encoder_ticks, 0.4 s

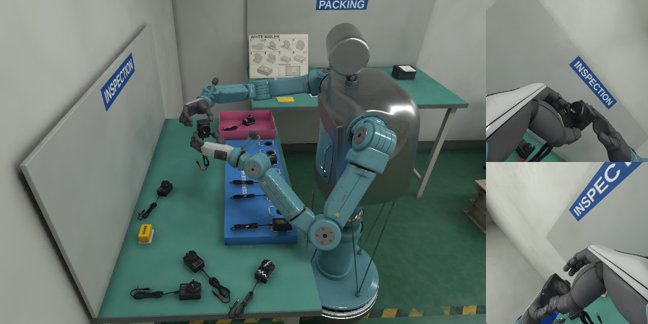R joints 81 25 -63 73 140 -37 14, 598 35 324, -38 92 -9, 92 39 9, 56, tips 15 11 124, 21 82 126, 4 82 125. L joints 35 25 -23 119 24 -33 102, 584 83 295, 38 -92 6, -92 -38 -8, 33, tips 16 -23 124, 20 -71 125, 4 -72 125. Torso joints 252. Base. Camera 489 1033 838, -3 -82 -57, -100 4 0
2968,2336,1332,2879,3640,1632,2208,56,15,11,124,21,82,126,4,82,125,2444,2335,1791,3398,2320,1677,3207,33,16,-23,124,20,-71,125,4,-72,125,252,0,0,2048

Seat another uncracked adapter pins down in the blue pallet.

2968,2318,1313,2908,3622,1690,2242,57,15,11,124,21,82,126,4,82,125,2444,2335,1790,3398,2321,1677,3207,19,19,-50,116,20,-52,120,5,-63,123,253,0,0,2048
